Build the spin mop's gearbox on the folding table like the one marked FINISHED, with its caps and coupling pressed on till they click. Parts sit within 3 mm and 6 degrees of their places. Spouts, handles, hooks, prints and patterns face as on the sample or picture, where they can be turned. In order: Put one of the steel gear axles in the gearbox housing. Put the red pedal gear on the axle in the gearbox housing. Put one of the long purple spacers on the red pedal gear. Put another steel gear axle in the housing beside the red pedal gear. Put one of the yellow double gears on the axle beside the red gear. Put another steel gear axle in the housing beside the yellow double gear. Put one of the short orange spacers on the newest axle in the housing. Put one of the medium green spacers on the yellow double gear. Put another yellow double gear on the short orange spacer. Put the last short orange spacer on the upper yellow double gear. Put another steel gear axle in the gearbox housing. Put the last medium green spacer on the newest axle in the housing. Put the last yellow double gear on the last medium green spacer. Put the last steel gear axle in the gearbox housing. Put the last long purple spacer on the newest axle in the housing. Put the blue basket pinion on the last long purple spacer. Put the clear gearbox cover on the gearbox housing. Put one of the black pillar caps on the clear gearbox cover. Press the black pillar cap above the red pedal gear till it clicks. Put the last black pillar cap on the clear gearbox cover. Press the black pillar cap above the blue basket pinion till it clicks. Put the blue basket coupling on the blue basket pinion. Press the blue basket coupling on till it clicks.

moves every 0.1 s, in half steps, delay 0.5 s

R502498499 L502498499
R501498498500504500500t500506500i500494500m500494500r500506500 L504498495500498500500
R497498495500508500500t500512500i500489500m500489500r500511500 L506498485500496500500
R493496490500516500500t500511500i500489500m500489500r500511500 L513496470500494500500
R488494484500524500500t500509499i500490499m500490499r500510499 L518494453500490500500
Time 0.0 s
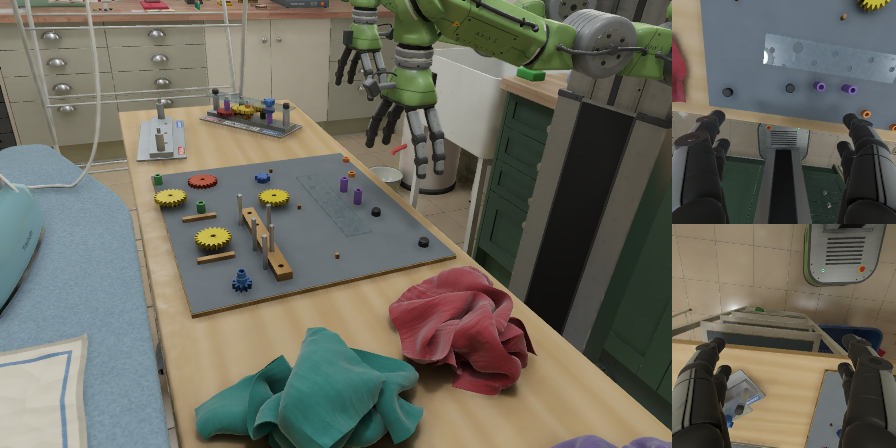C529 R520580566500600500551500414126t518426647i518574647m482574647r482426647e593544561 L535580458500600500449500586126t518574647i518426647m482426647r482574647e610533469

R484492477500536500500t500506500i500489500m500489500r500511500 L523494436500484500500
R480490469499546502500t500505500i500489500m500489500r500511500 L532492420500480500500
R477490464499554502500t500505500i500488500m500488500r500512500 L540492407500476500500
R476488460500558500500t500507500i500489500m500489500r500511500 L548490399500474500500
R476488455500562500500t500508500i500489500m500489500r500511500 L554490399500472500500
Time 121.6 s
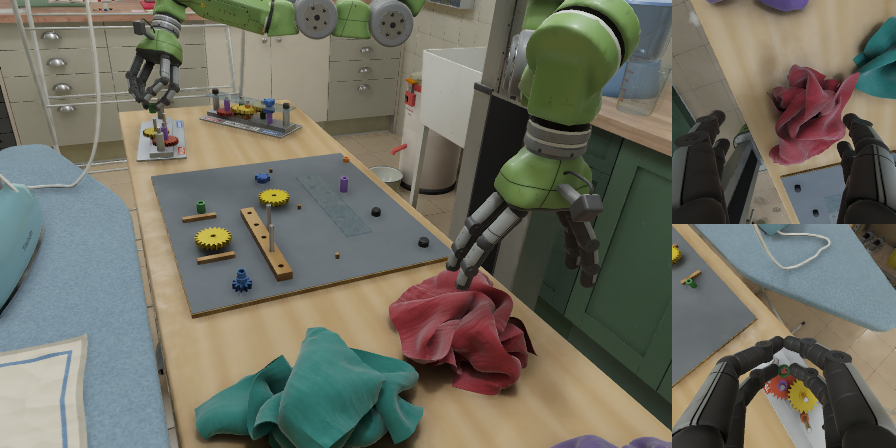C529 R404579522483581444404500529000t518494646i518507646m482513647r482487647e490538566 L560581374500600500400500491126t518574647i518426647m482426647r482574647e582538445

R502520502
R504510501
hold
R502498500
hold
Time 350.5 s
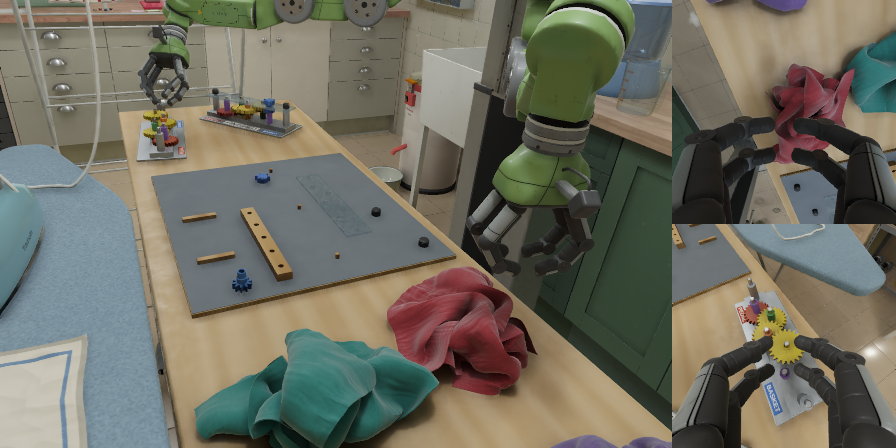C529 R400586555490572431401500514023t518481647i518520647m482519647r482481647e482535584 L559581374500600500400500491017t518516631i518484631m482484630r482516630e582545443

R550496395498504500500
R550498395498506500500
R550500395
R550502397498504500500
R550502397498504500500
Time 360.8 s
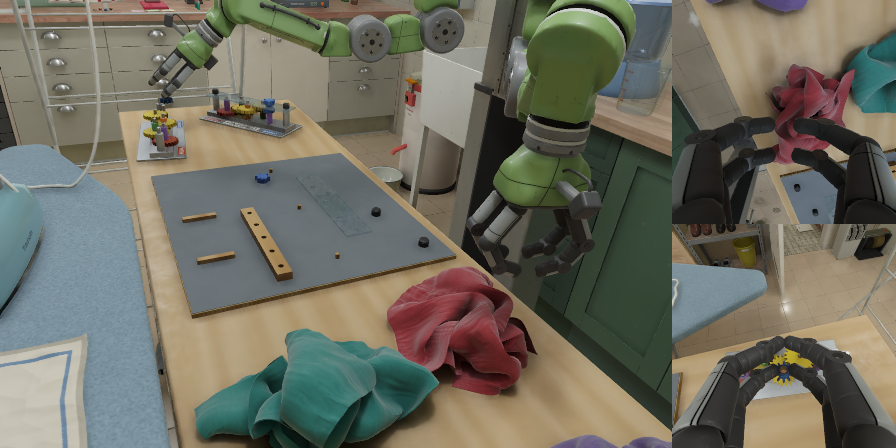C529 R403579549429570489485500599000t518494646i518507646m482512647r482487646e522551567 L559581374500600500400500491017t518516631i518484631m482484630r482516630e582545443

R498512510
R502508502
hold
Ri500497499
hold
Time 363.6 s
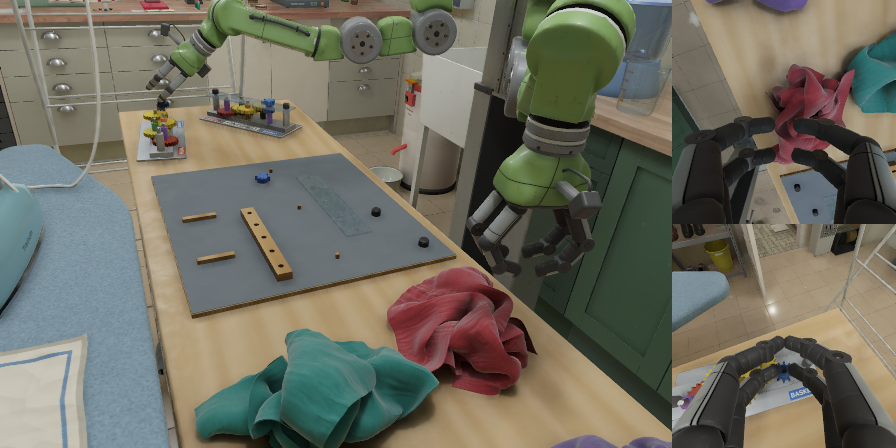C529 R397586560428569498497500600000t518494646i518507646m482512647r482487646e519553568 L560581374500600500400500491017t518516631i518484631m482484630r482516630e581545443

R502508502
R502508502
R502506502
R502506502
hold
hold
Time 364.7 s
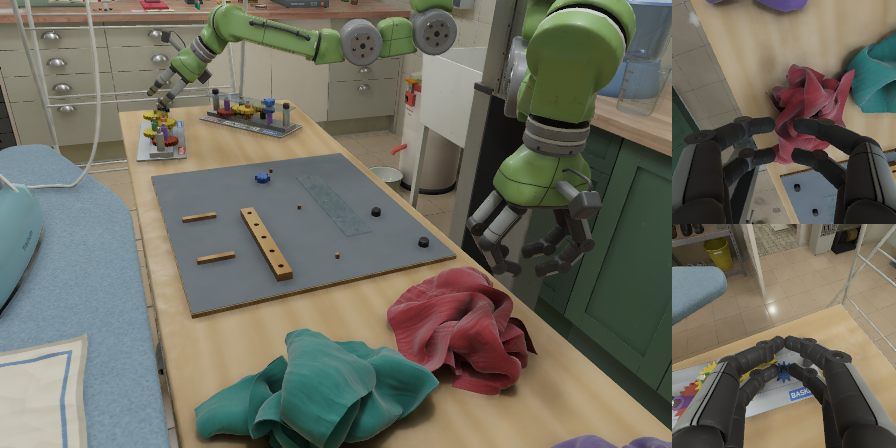C529 R397590560428569498497500600000t518494646i518507646m482512647r482487646e519554568 L560581374500600500400500491017t518516631i518484631m482484630r482516630e581545443

Rt500488501i500510501m500506500r500495501
Ri500510501m500506500r500495500
Rt500495500
Rr500499500
hold
hold
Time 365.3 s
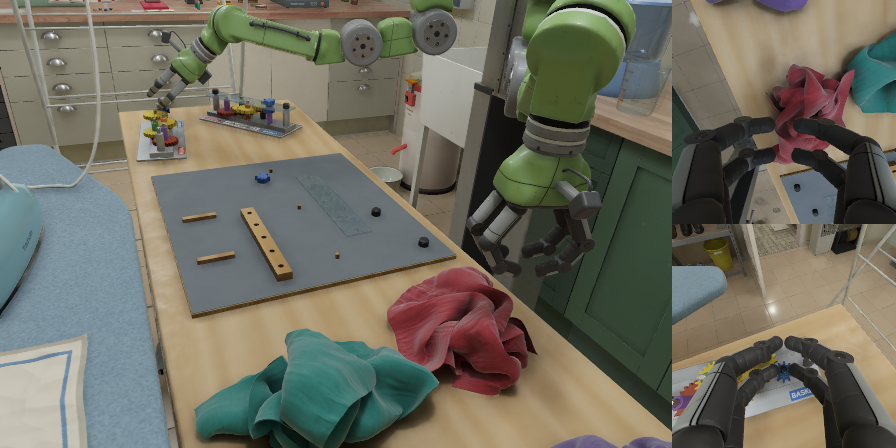C529 R398590560428569498497500600013t518485647i518514646m482515646r482484646e519554568 L560581374500600500400500491017t518516631i518484631m482484630r482516630e581545443

hold
R502490502
R502480500
R504468499500498498500
R513464492501494496500t500497500i500503500m500503500r500497500
R528468480499486494500t500491500i500508500m500508500r500491500
R544476467499478492500t500486500i500513500m500513500r500486500
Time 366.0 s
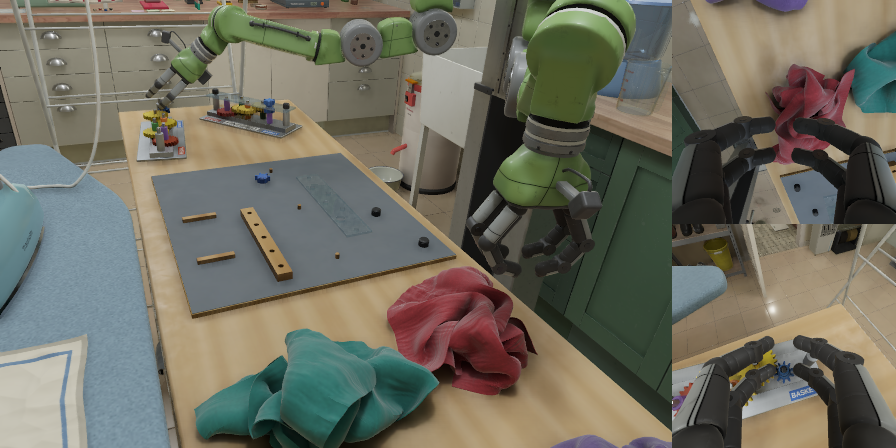C529 R398590560428569498497500600020t518482646i518518647m482518647r482482647e519554568 L560581374500600500400500491017t518516631i518484631m482484630r482516630e581545443

R559482451502468488500t500488500i500512500m500512500r500487500e520500499
R571490439503460484500r500492500
R580496432505456483500i500504500m500504500
R583500431505456481500
R585504429507454481500
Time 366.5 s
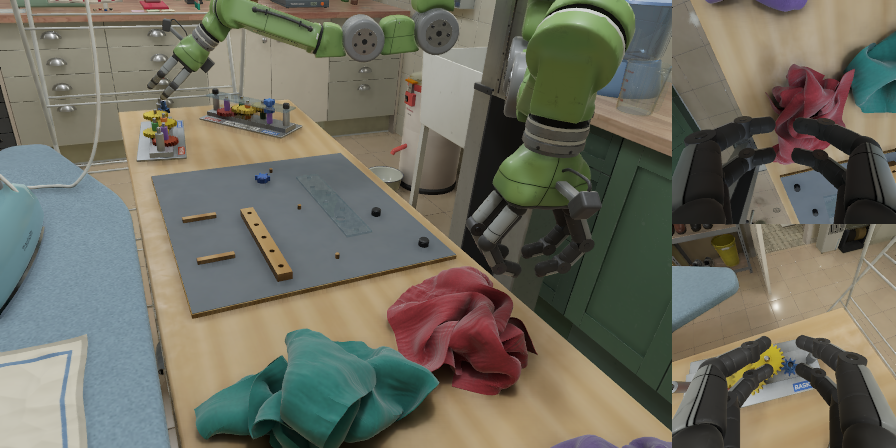C529 R403582555431572492488500599036t518474646i518525647m482525647r482474647e521551568 L559581374500600500400500491017t518516631i518484631m482484630r482516630e581545443

R585506429509454481500
R585508427509454483500
R583508427511454484500
R583508427513452484500
R583508427512454486500
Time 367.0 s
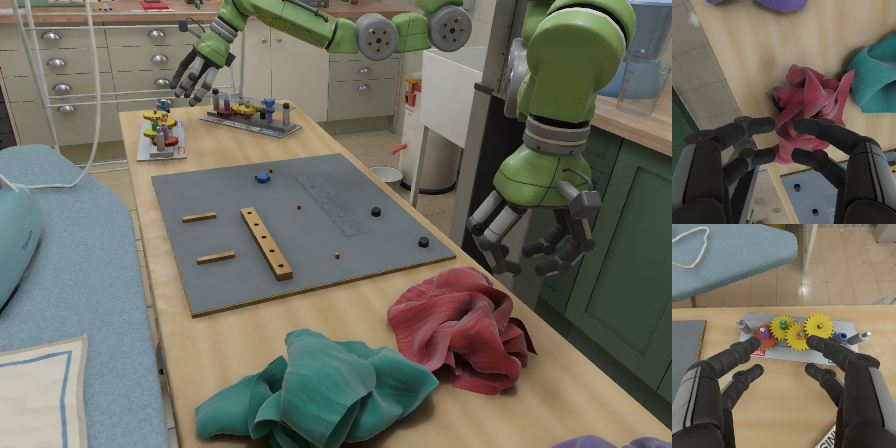C529 R423581538449582473453499588050t518467646i518533647m482533647r482467647e528550567 L560581374500600500400500491017t518516631i518484631m482484630r482516630e581545443

R585510425514454486500
R585510425514454488500
R584508425516454490500
R584508425516454490500
R585508425518454491500
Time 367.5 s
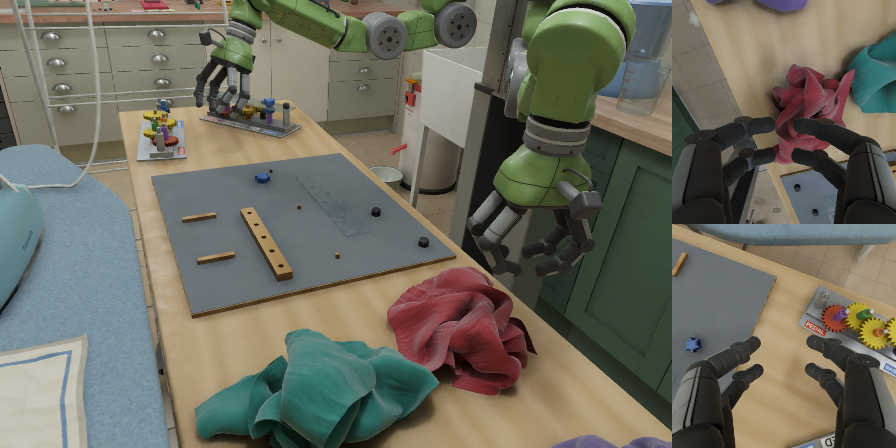C529 R445584518472590467422499562051t518467646i518533647m482533647r482467647e532549564 L560581374500600500400500491017t518516631i518484631m482484630r482516630e581545443

R585508425517454493500
R585510425517456495500
R585510425517456497500
R583512429516456499500
R581512430516458501500
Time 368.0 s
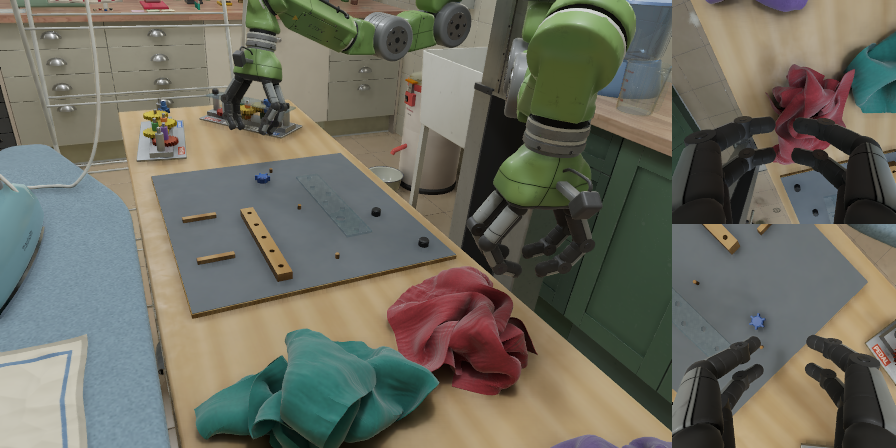C529 R467586499492596474403499526051t518467646i518533647m482533647r482467647e533548557 L560581374500600500400500491017t518516631i518484631m482484630r482516630e581545443

R573516437514462502500
R566516444512466502500
R557520453510470502500
R547520461508476501500
R535522471506482501500
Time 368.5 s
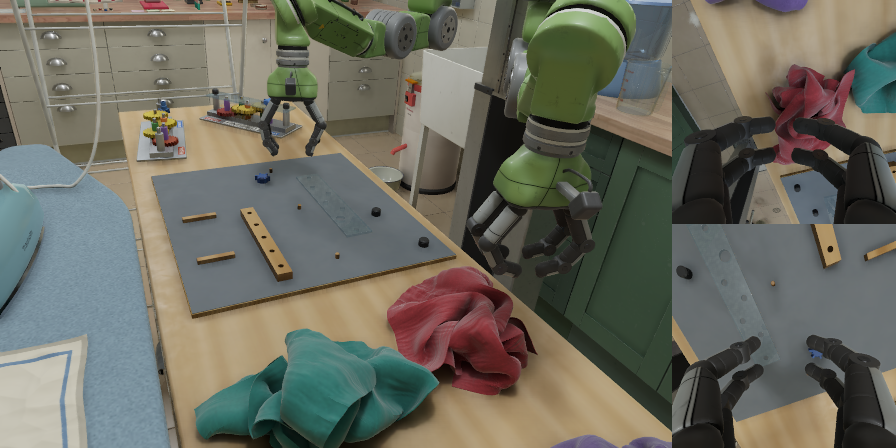C529 R491590478501600491401500483051t518467646i518533647m482533647r482467647e534545546 L560581374500600500400500491017t518516631i518484631m482484630r482516630e581545443

R525520482504488503500
R516518490
R507512497500496500500
R504506501
hold
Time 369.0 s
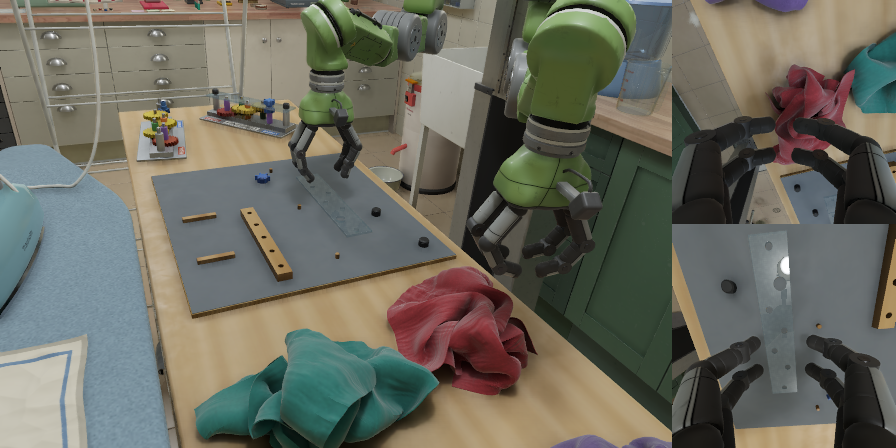C529 R502595467501600500407500463051t518467646i518533647m482533647r482467647e536545536 L560581374500600500400500491017t518516631i518484631m482484630r482516630e581545443

hold
hold
R500506502
R500514502
R499520504
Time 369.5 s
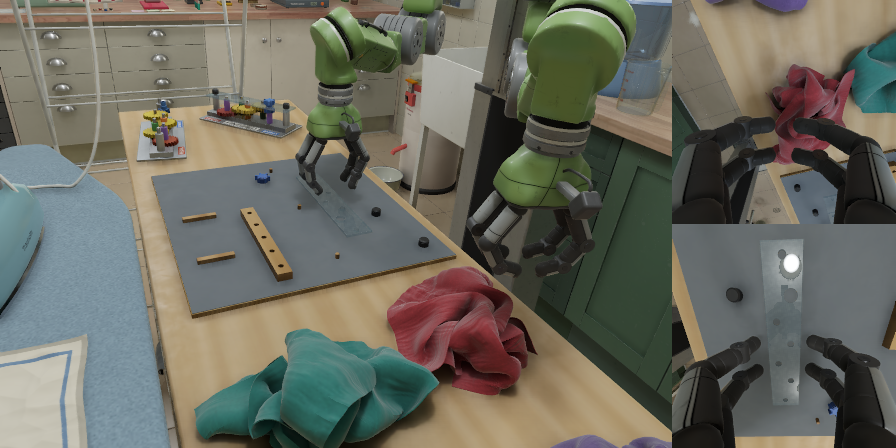C529 R505598466500600501409500459051t518467646i518533647m482533647r482467647e537546535 L560581374500600500400500491017t518516631i518484631m482484630r482516630e581545443

R501524504
R502524502
R502520502
R502514502
R502508502
hold
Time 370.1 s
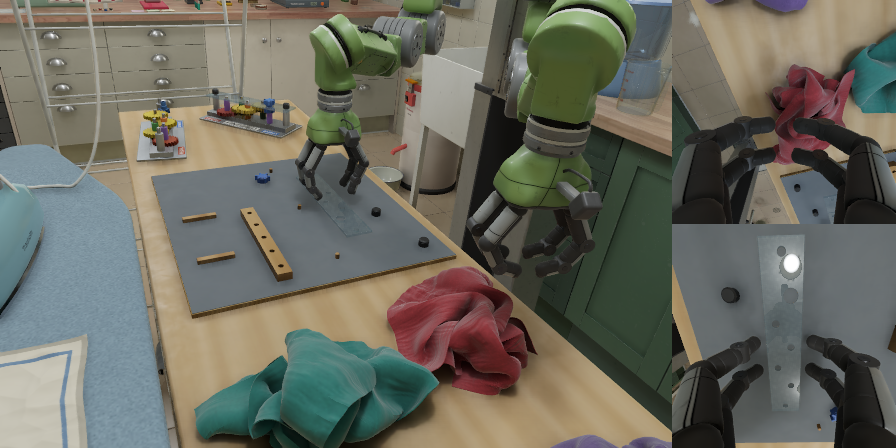C529 R504602466500600501409500459051t518467646i518533647m482533647r482467647e537548535 L560581374500600500400500491017t518516631i518484631m482484630r482516630e581545443

hold
Rt500502500i500497500m500497500r500503500
R499500504t500505500i500495500m500495500r500505500
Ri500495500m500495500r500505500
R502500502t500505500i500495500m500495500r500505500
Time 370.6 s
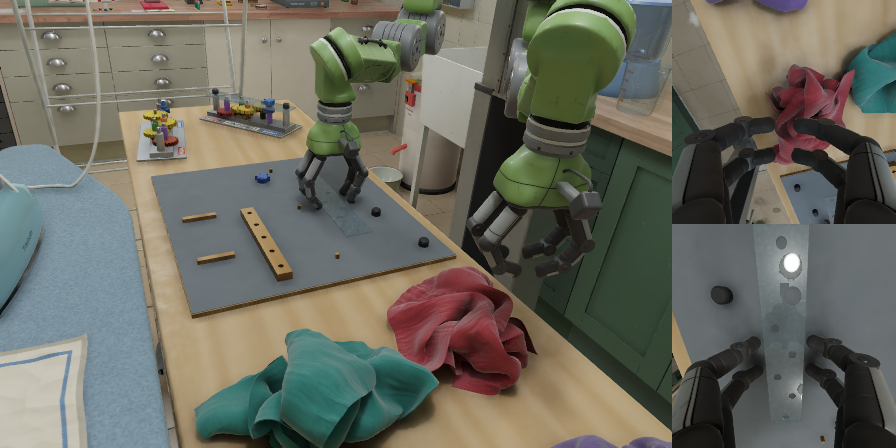C529 R504606466500600500409500459051t518467646i518533647m482533647r482467647e537550535 L560581374500600500400500491017t518516631i518484631m482484630r482516630e581545443

Rt500505500i500495500m500494500r500505500
R502500502t500503500i500494499m500494499r500505499
Rt500505498i500491497m500491497r500509497
Rr500508498
R501504504t500506499i500491498m500490498r500509498
R501506504t500505499i500491498m500490498r500511498
Rt500505499i500489497m500489497r500512497
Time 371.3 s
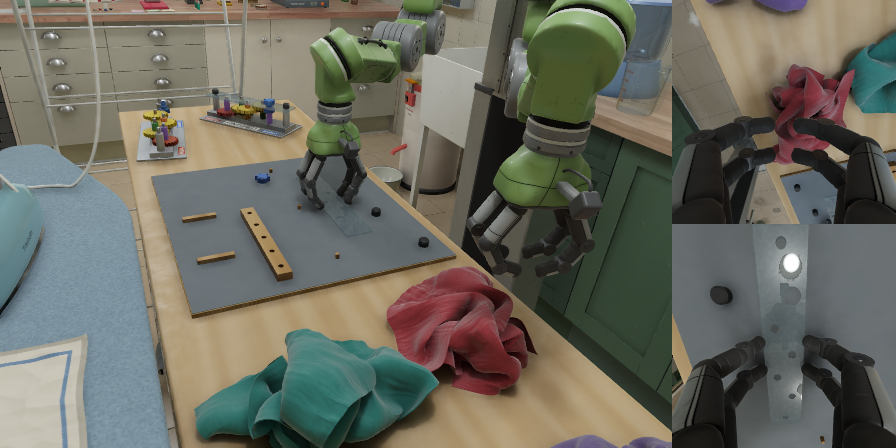C529 R504606466500600500409500459039t518473647i518528647m482528647r482472647e537550535 L560581374500600500400500491017t518516631i518484631m482484630r482516630e581545443

R501508504t500506499i500488497m500488497r500514497
Rt500507498i500487496m500487496r500515496
Rt500508498i500486496m500485496r500517496
R501510504t500509497i500484495m500484495r500518495
Rt500510497i500483495m500483495r500519495
Rt500511496i500482494m500481494r500521494
R501508504
R501502504
R501494504
R494480509498496500500
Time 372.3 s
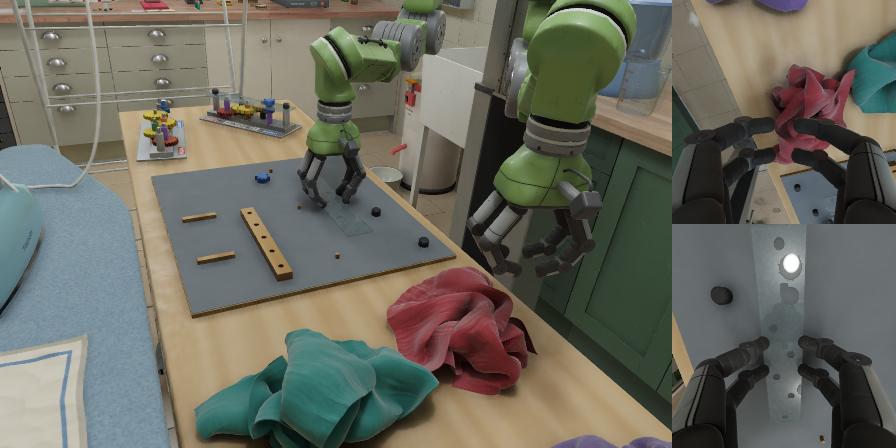C529 R504605465500600500409500459031t518477646i518524646m482524646r482474646e537550535 L560581374500600500400500491017t518516631i518484631m482484630r482516630e581545443

R486466514498488500500
R471462526498474500500
R458466536500464500500
R446472546500452500500
R435474550500444500500
R428476557500438500500
R425478561500436502500
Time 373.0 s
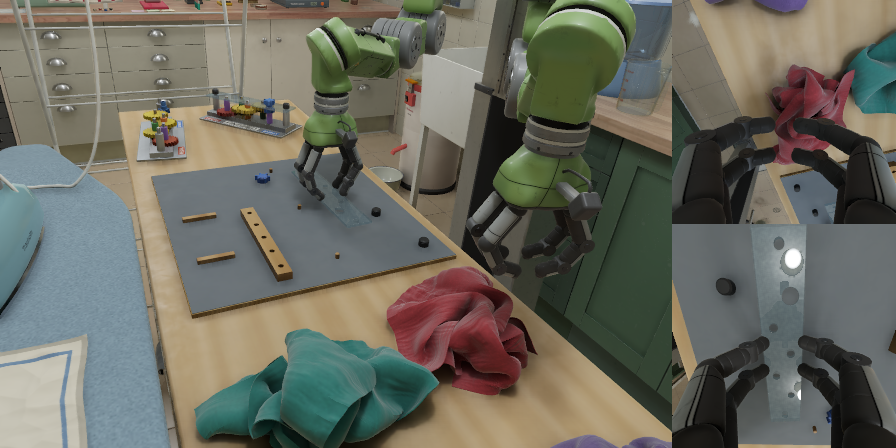C529 R500599469500600499415500448031t518477646i518524646m482524646r482474647e536548537 L560581374500600500400500491017t518516631i518484631m482484630r482516630e581545443

R423482562500434502500
R423484562502434500500
R423484562502432500500
R423484562500432502500
R423486562500432502500
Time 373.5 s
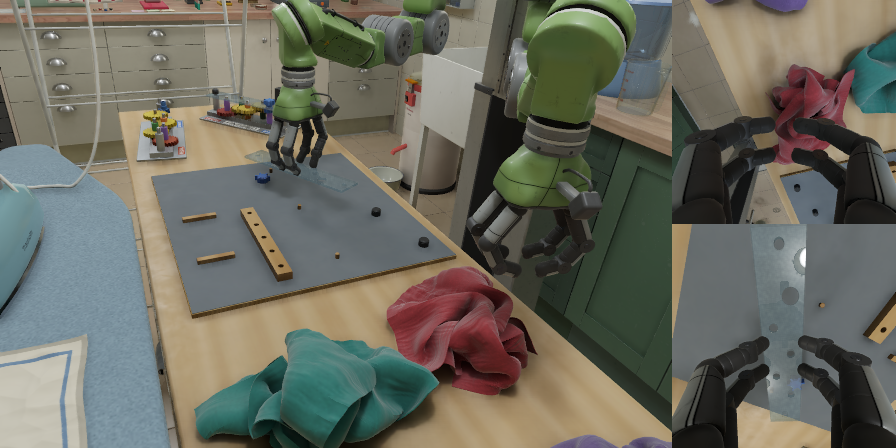C529 R482593482500600499453499412031t518477646i518524646m482524646r482474647e530548541 L559581374500600500400500491017t518516631i518484631m482484630r482516630e581545443

R423486562500432502500e456492509
R423486562502434500500e454484509
R423486562502434500500e454484511
R423486562500432502500e452484510
R423486562500432502500e453484513
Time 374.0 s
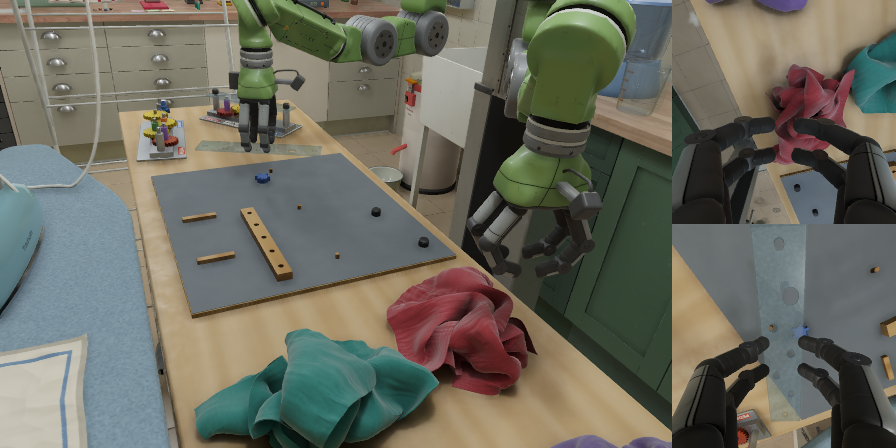C529 R463590497500600499506499400031t518477646i518524646m482524646r482474647e520549544 L560581374500600500400500491017t518516631i518484631m482484630r482516630e581545443

R423486562500432502500
R423486562500432502500
R423484562500432502500
R423486562500434502500
R423490560500434502500
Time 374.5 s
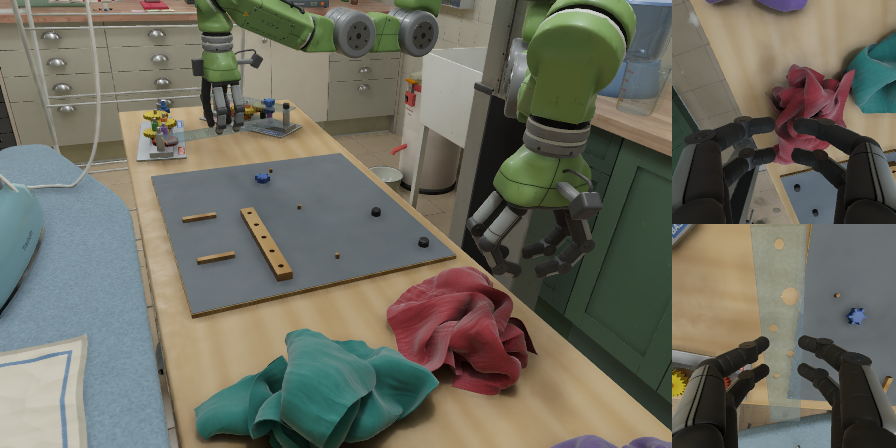C529 R443587512501600500561499421031t518477646i518524646m482524646r482474647e508544547 L560581374500600500400500491017t518516631i518484631m482484630r482516630e582545443

R425492561500434502500
R432494556500440502500
R439498551500446502500
R446502542499454504500
R456506535499460504500
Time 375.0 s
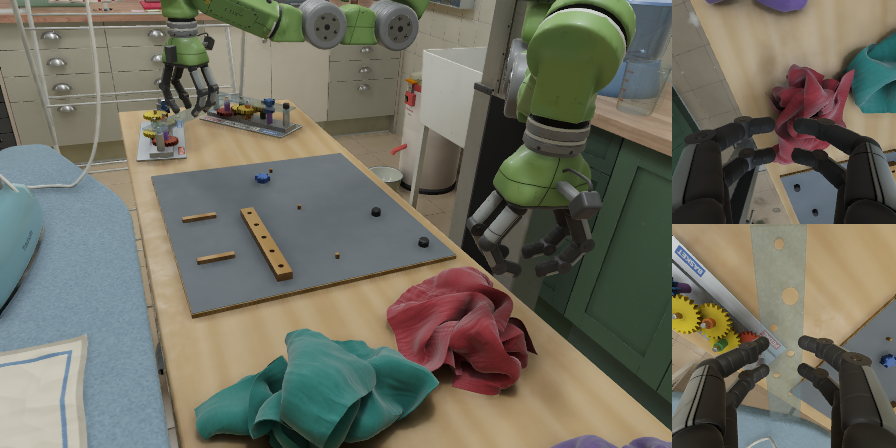C529 R422584528501600500595499470031t518477646i518524646m482524646r482474647e492541551 L560581374500600500400500491017t518516631i518484631m482484630r482516630e582545443

R467510527500468502500
R476514520500476502500
R486514512500486502500
R495512505502494502500
R500506502
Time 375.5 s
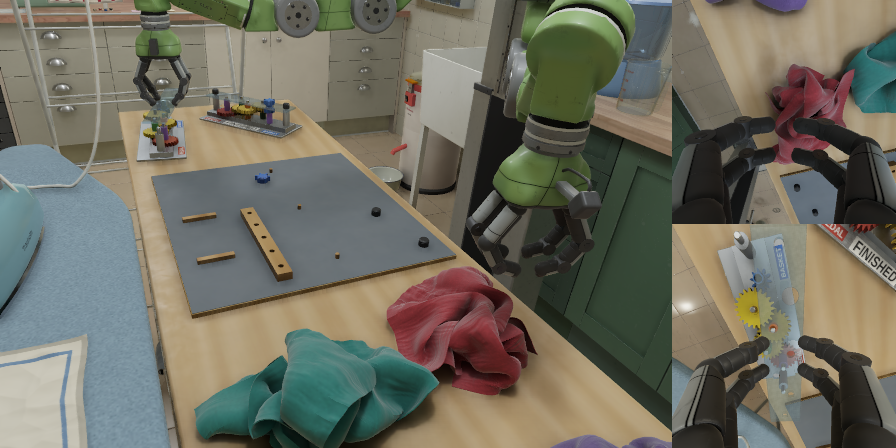C529 R406584540501600500599499516031t518477646i518524646m482524646r482474647e480536556 L559581374500600500400500491017t518516631i518484631m482484630r482516630e582545443

R502502500500500502500
hold
hold
hold
hold
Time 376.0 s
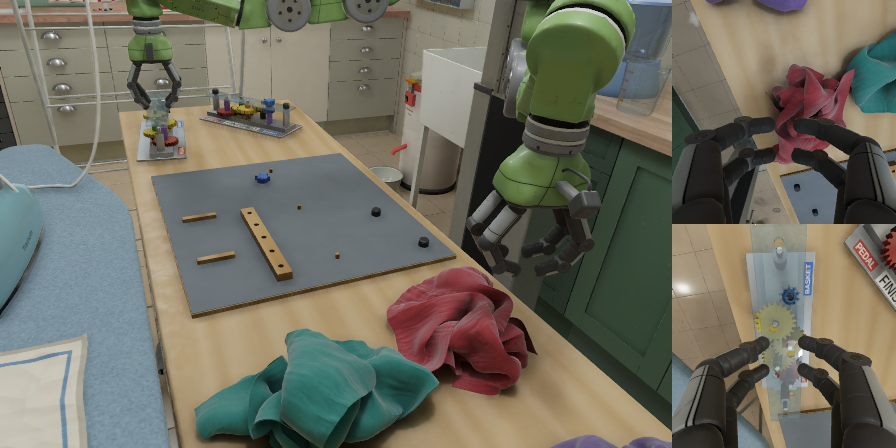C529 R402588543501600501596499528031t518477646i518524646m482524646r482474647e477535557 L559581374500600500400500491017t518516631i518484631m482484630r482516630e582545443

R504502501
R506506501
R506506501
R504504501
R502504502
R502506502
hold
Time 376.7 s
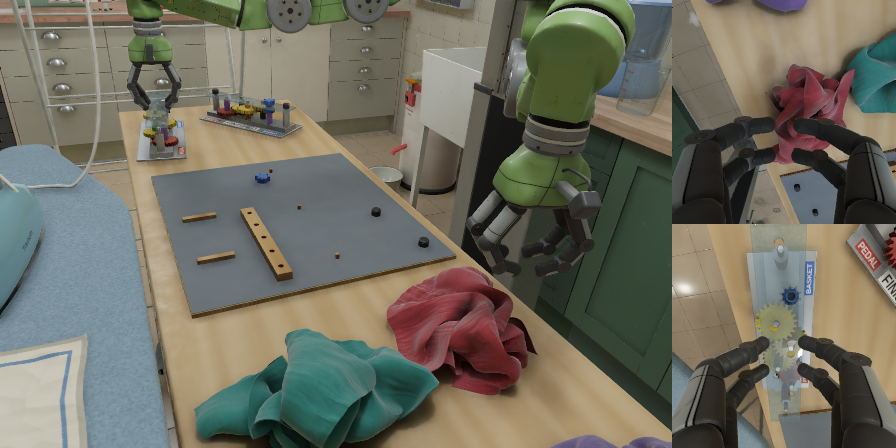C529 R402589543500600500596500528031t518477646i518524646m482524646r482474647e478536557 L559581374500600500400500491017t518516631i518484631m482484630r482516630e582545443

hold
hold
hold
hold
hold
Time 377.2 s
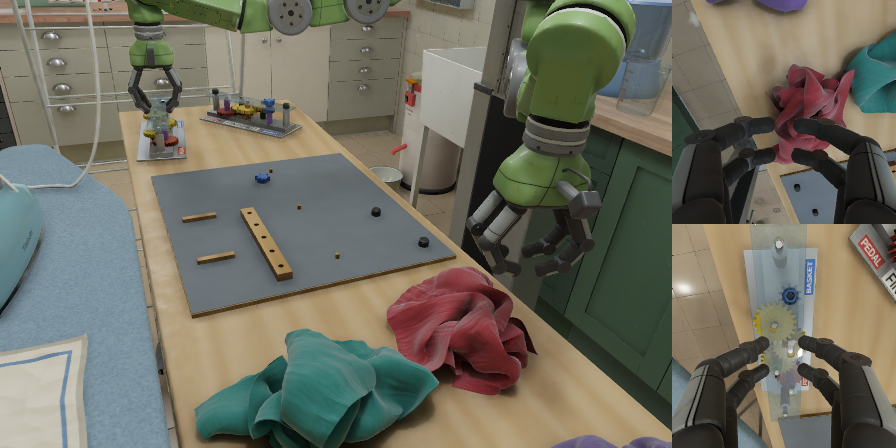C529 R402590543500600500596500528031t518477646i518524646m482524646r482474647e478537557 L559581374500600500400500491017t518516631i518484631m482484630r482516630e582545443

hold
R504500501
R506504501
R504504503
R504502503
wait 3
R502502500
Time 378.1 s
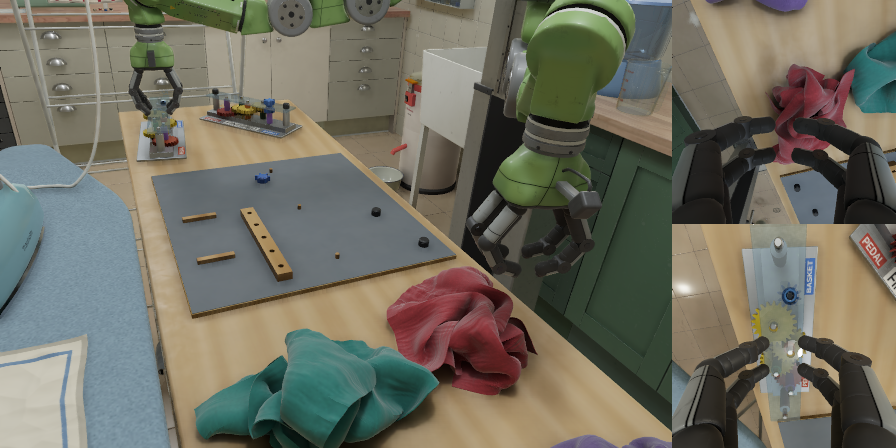C529 R402591543500600500596500528031t518477646i518524646m482524646r482474647e478537557 L559581374500600500400500491017t518516631i518484631m482484630r482516630e582545443

R502504500
R502504500
R504504503
R504502503t500506498i500488497m500488496r500515496
Rt500498500i500499500m500499499r500503499
Rt500492501i500507501m500507500r500495500
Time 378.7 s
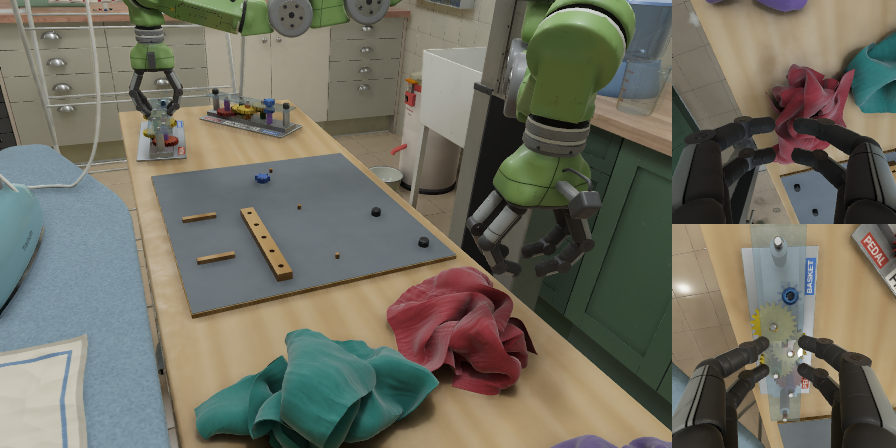C529 R402592543500600500596500528031t518477646i518524646m482524646r482474647e478538557 L560581374500600500400500491017t518516631i518484631m482484630r482516630e582545443

Rt500491501i500509501m500509501r500494500
Ri500509500r500492500
Ri500504500m500504500r500495500
Rr500499500
hold
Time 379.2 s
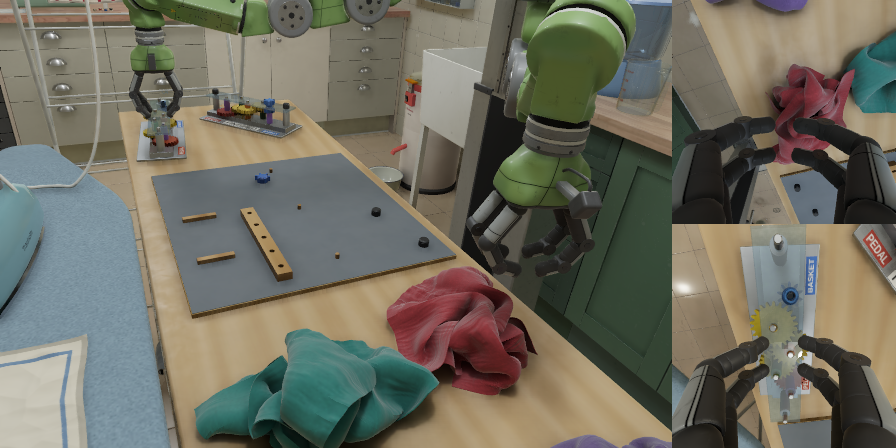C529 R402593543500600500596500528038t518472646i518526646m482526646r482473646e478538557 L560581374500600500400500491017t518516631i518484631m482484630r482516630e582545443

hold
R504490501
R504480499
R510472489502508500500
R520470477504518501500t500503500i500497500m500497500r500503500
R532474455506530501500t500509500i500492500m500492500r500508500
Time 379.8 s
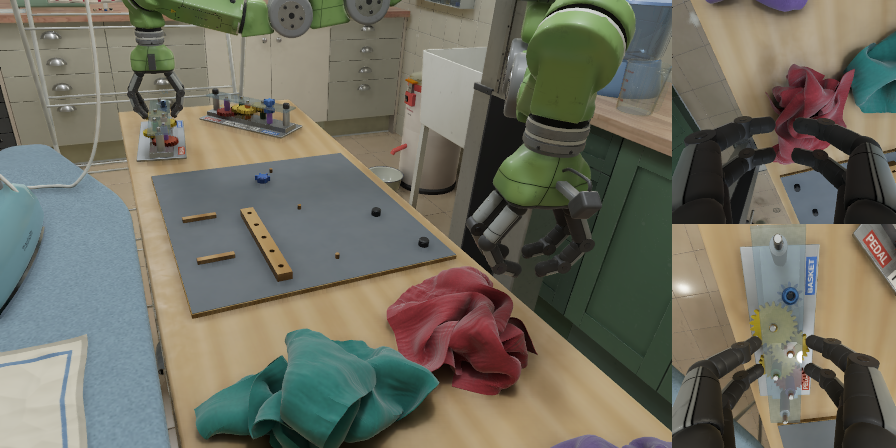C529 R402593543500600500596500528049t518468647i518532647m482532646r482468646e478538557 L560581374500600500400500491017t518516631i518484631m482484630r482516630e582545443

R543478438506542501500t500502500i500497500m500497500r500503500
R554484422508552499500t500506498i500490498m500490498r500510498e524502451
R559490413511558498500t500504500i500496500m500497500r500503500
R562492407511564496500i500496500m500496500r500504500
R564496409511566496500t500500501i500501501m500501501r500499501
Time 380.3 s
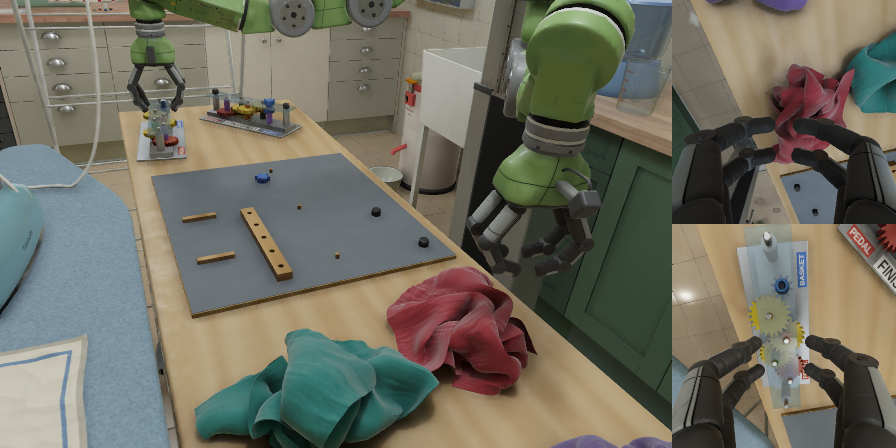C529 R406587538499600503599500516042t518471647i518530647m482529647r482471647e480538554 L559581374500600500400500491017t518516631i518484631m482484630r482516630e582545443

R566496410511566496500t500504499i500492498m500492498r500508498
R567498412509566493500t500501500i500499500m500499500r500501500
R567500414510566491500t500504499i500495499m500495499r500505499
R569502416508566491500t500499500i500502501m500502501r500498501e508462453
R572502421508566491500e509480459
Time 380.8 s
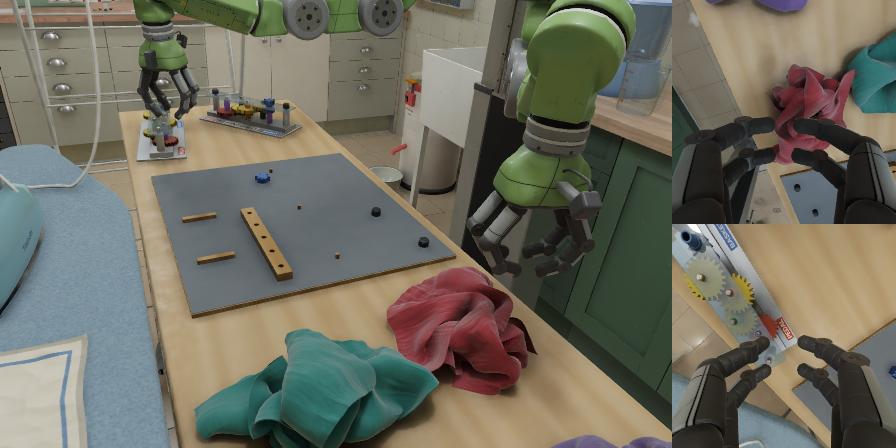C529 R422584513505599512591500459030t518477647i518523646m482523646r482477646e487535541 L560581374500600500400500491017t518516631i518484631m482484630r482516630e582545443

R573502425506566491500e512492465
R575502429504566488500t500500501e513498472
R576500436502566488500e517506481
R579502440502566488500e524516488
R581502442500566488500e531526497
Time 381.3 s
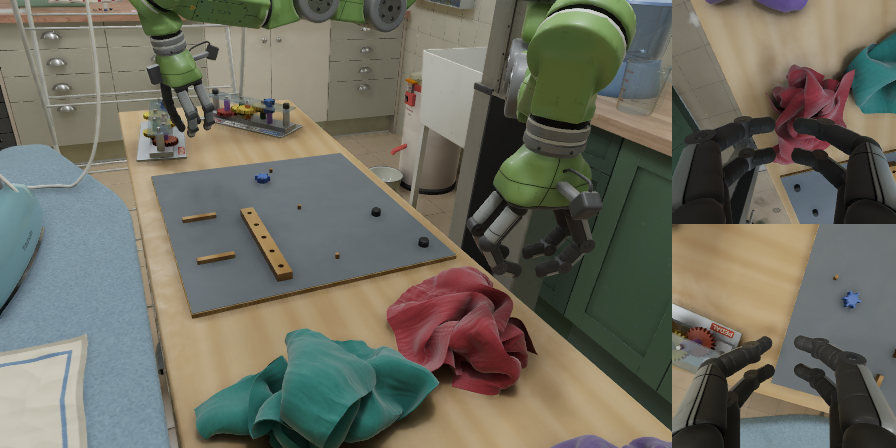C529 R438585492518598513558500419026t518479646i518520646m482520646r482480646e491525528 L560581374500600500400500491017t518516631i518484631m482484630r482516630e582545443

R584502449498566488500
R585502453496566487500e546540516
R588502460496566487500e553546525 Le498504498
R589502464494566487500
R592502469494566489500
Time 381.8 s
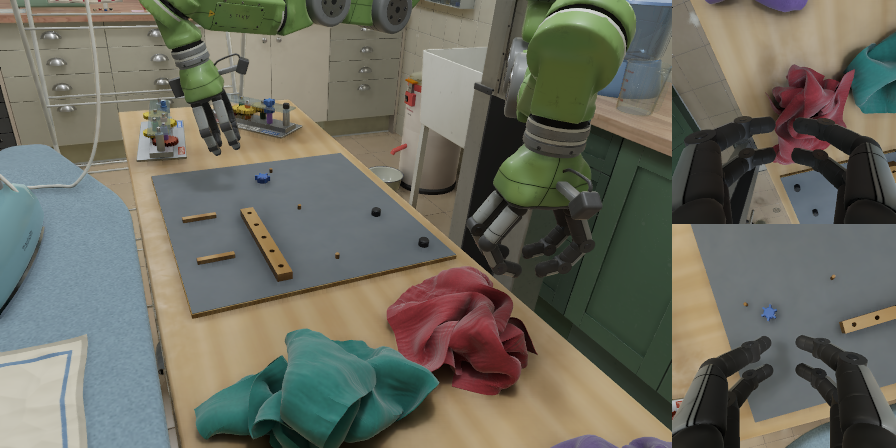C529 R461586472533594499497500400026t518479647i518521646m482521646r482479646e497528524 L560581374500600500400500491017t518516631i518484631m482484630r482516630e582545443

R594506473492566488500
R597504476491566490500
R597506480491566490500
R598506484489564492500e587554561
R597510488489562492500
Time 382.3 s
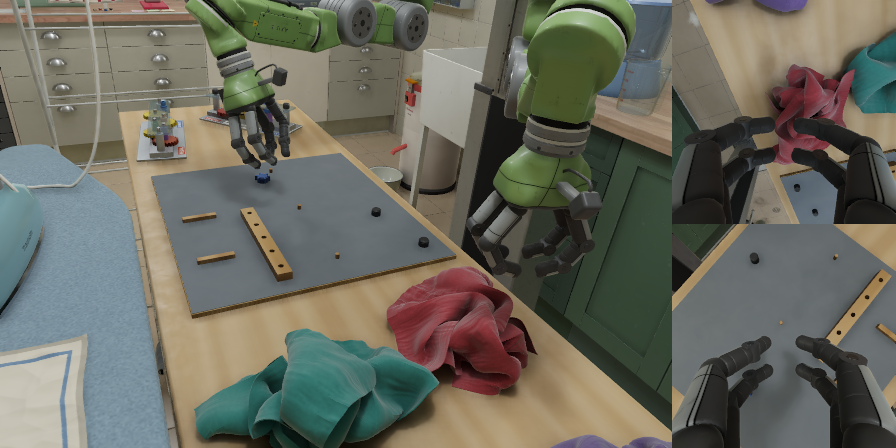C529 R484586461534591475442500419026t518479647i518521646m482521646r482479646e513539531 L560581374500600500400500491017t518516631i518484631m482484630r482516630e582545443

R591512491489558494500
R583512491490552496500
R572516496492544497500
R561518498492536497500
R549520500494528499500
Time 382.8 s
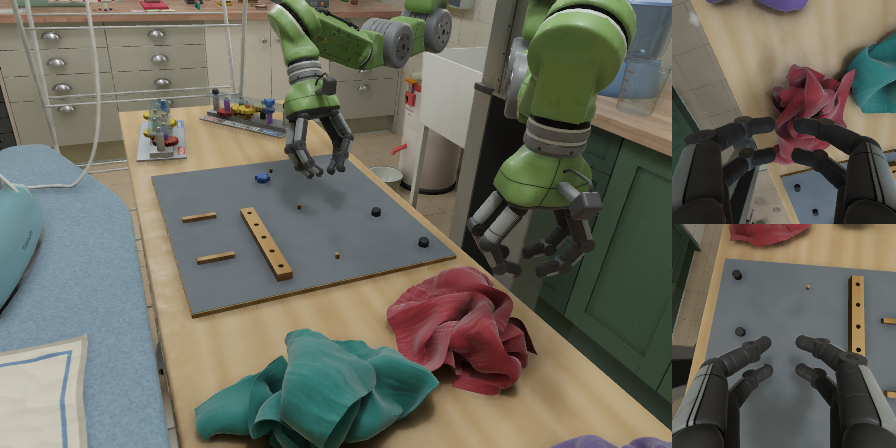C529 R506588455520586453409499459026t518479647i518521646m482521646r482479646e536552546 L560581374500600500400500491017t518516631i518484631m482484630r482516630e581546443

R536522500496520499500
R522518500496512499500
R510514502498506500500
hold
Re500522498
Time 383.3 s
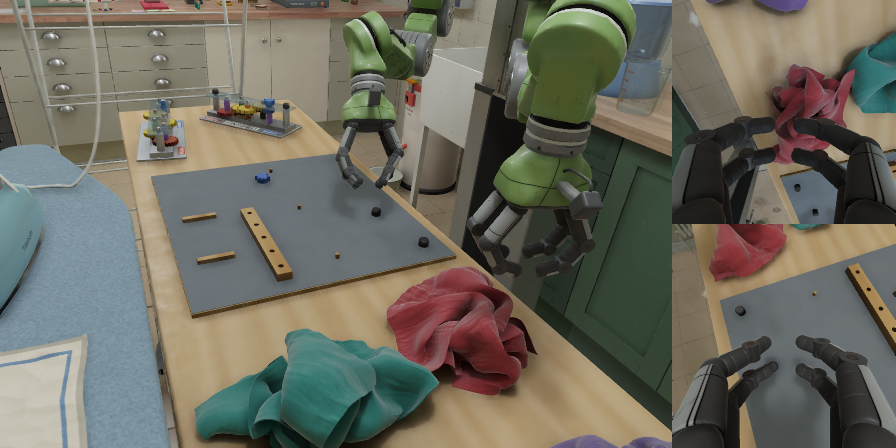C529 R523592453502582443400500496026t518479647i518521646m482521646r482479646e549558559 L560581374500600500400500491017t518516631i518484631m482484630r482516630e581546443

R502500502e499520496 Le500498500
hold
hold
hold
hold
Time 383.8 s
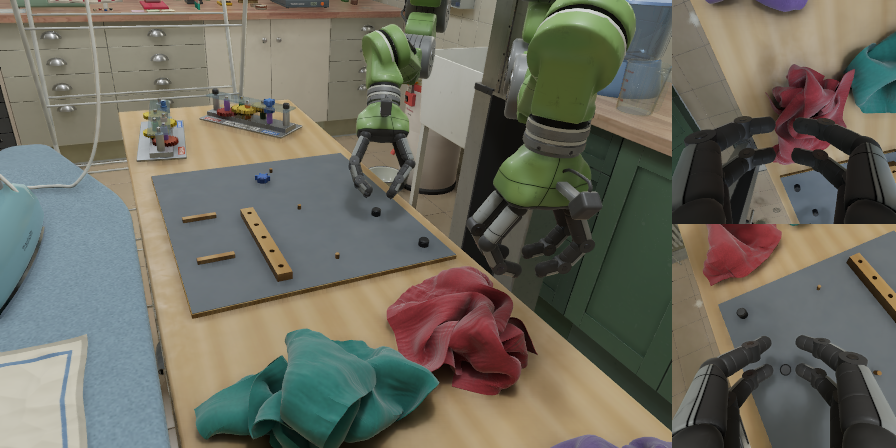C529 R526595453499581442400500502026t518479647i518521646m482521646r482479646e550560561 L560581374500600500400500491017t518516631i518484631m482484630r482516630e581546443

R499500504
R497500504
hold
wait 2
R502506502e501490504
R501514504e501494504 Le500496500
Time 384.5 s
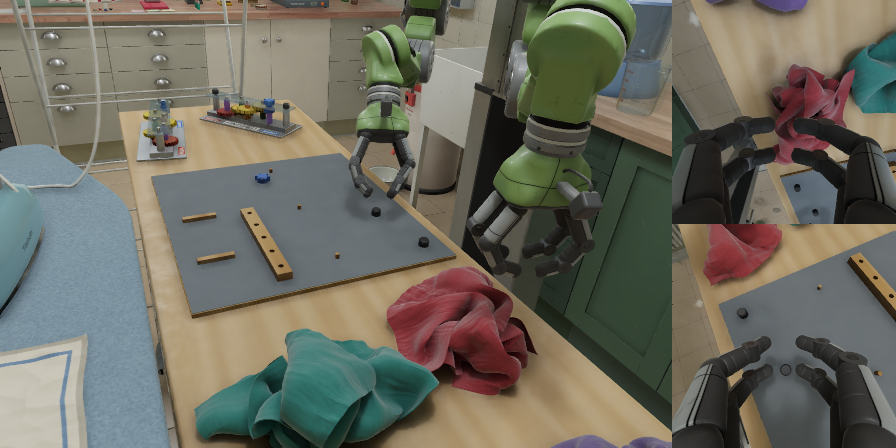C529 R525595453499581442400500502026t518479647i518521646m482521646r482479646e550562561 L560581374500600500400500491017t518516631i518484631m482484630r482516630e581545443

R501522504
R499526504
R500522502
R502520502
R502514502
R502508502
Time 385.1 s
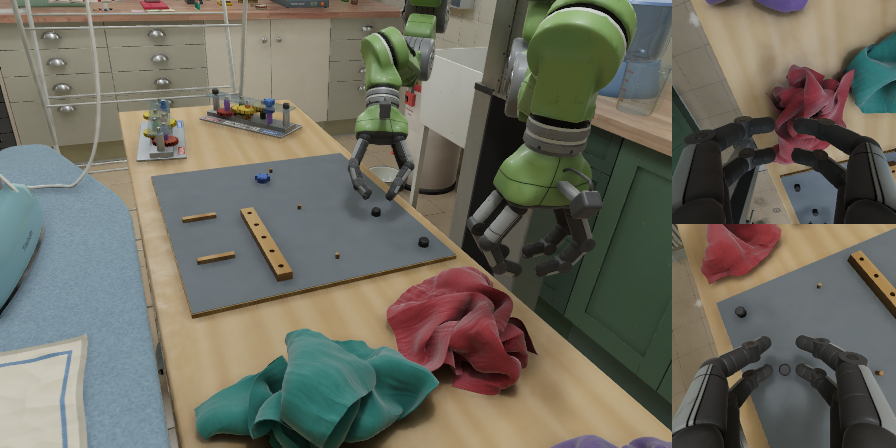C529 R525597453499582442400500502026t518479647i518521646m482521646r482479646e550561562 L560581374500600500400500491017t518516631i518484631m482484630r482516630e581545443

hold
hold
Rt500504499i500498500m500498500r500502500
Rt500506499i500495500m500496500r500504500
Rt500505500
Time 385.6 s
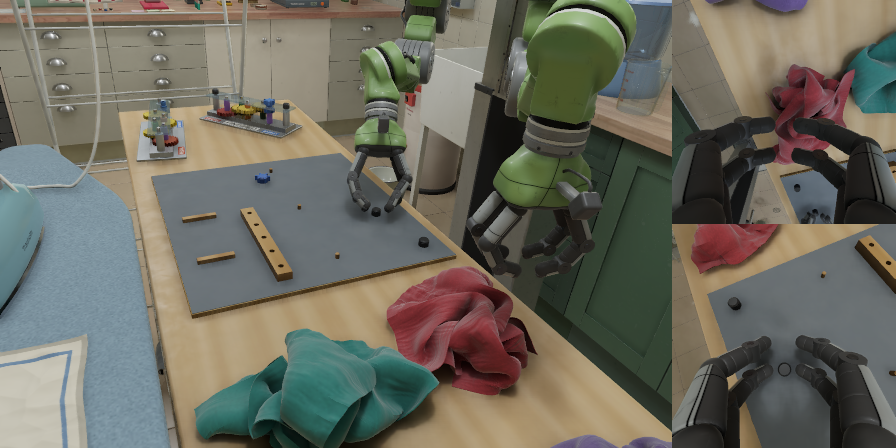C529 R525603453499581442400500502026t518479647i518521646m482521646r482479646e550563562 L560581374500600500400500491017t518516631i518484631m482484630r482516630e581545443

Rt500504500i500495500m500496500r500504500
Rt500504500i500495500m500496500r500504500
Rt500505500i500495500m500496500r500504500
Rt500504500i500495500m500496500r500504500
Rt500504500i500495500m500501500r500499500
Rt500504500i500495500m500501500r500499500
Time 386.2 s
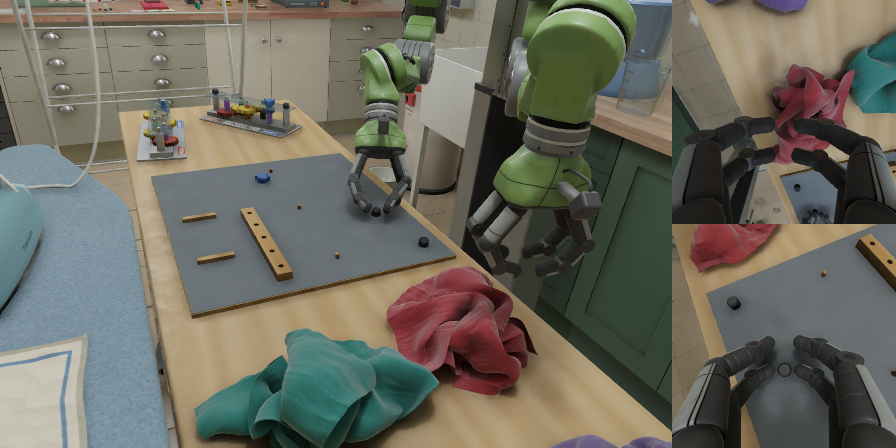C529 R525603453499581442400500502017t518484646i518517646m482518646r482482646e550563562 L560581374500600500400500491017t518516631i518484631m482484630r482516630e581545443

Rt500504500i500495500
Rt500504500i500495500
Rt500502499i500496498m500495498r500505498
Rt500506497i500490495m500488496r500512496
Rt500501500i500498499m500499500r500501500
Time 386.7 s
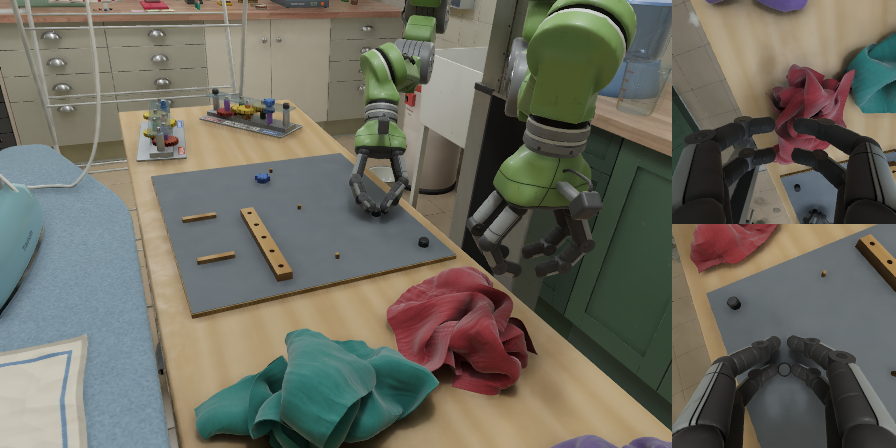C529 R525603453499581442400500502002t518491646i518509647m482516647r482484647e550563562 L560581374500600500400500491017t518516631i518484631m482484630r482516630e581545443

Rt500503499i500494498m500496499r500504499
hold
Rt500504498i500494498
hold
hold
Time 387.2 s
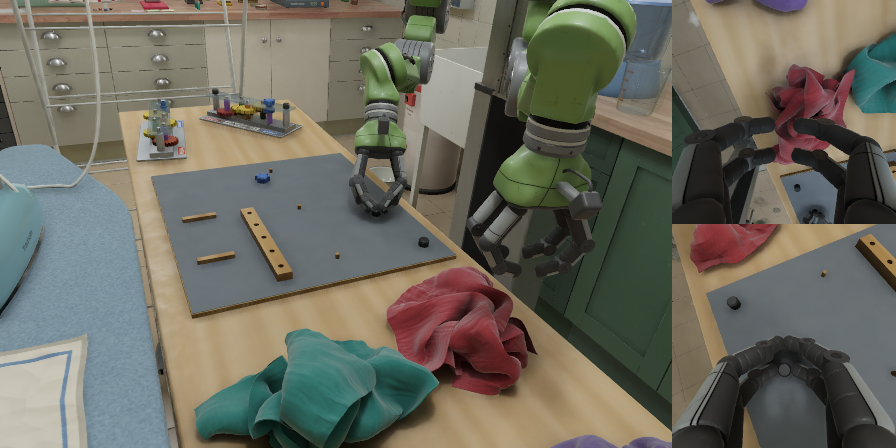C529 R525603453499581442400500502000t518493646i518506647m482515646r482485646e550563562 L560581374500600500400500491017t518516631i518484631m482484630r482516630e581545443

Rt500503499i500495498
hold
hold
hold
Rt500503498
hold
hold
Ri500496498
hold
Rt500503499
hold
Rt500502499
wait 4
Re500490500
R500492502
R499484504
R493474507500502500500
R484466512500504500500
R468464519500508500500
R453468527500512500500
R435472536500516500500
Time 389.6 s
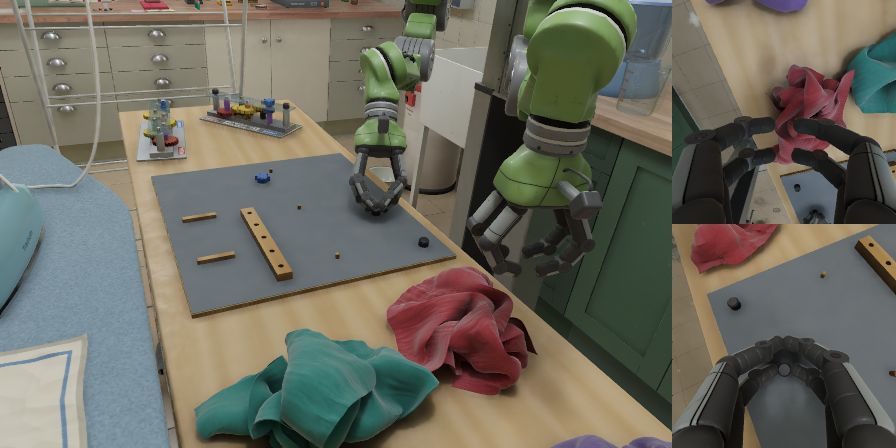C529 R525602453499581442400500502000t518493646i518506646m482515646r482485646e550561562 L560581374500600500400500491017t518516631i518484631m482484630r482516630e581545443

R422474542500518502500
R411476548500520502500
R404480551500522500500
R402482555500524500500
R402484553500524502500
